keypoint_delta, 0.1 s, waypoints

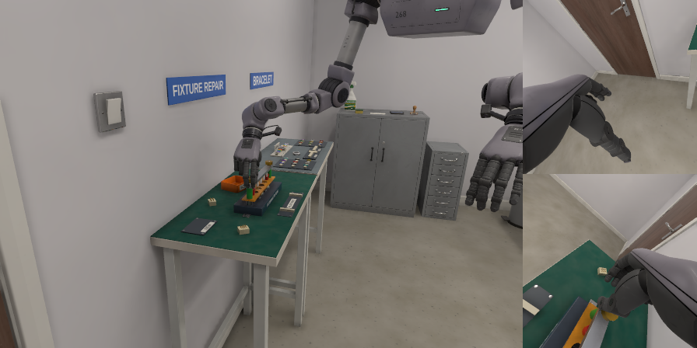R -25 354 1035, 0 100 0, -20 0 -98, 31, tips 18 26 124, 23 72 125, 5 72 125, -11 40 66, -27 38 60. L 444 235 622, 0 100 0, 78 0 62, 96, tips 15 12 123, 26 -105 124, 5 -106 125, -16 -106 122, -40 -102 103. Base. Camera 476, 0 30 95, 100 -1 0

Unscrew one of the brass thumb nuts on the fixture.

R497499508503500506499500495t498493501i500500500m500500500r500500499l500500499 L500500500 B500500500
